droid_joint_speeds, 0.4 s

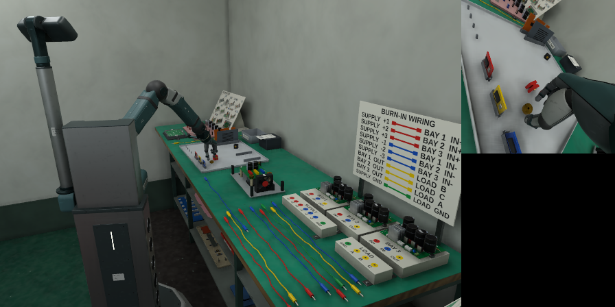R joints 40 42 95 6 0, 561 -395 847, 0 0 -100, 77 -64 0, 22, tips 15 21 125, 15 73 126, 6 43 74. Torso joints 581. Base. Camera -1343 -415 1527, 94 -5 -33, -6 -100 -3

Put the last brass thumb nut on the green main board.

[-0.01, 0.08, -0.04, -0.04, 0.01, 0.78, 0.000, 0.000, 0.000, 0.000, 0.000, 0.000, 0.000, 0.000, 0.000, 0.000, 0.000, 0.000, 0.000]
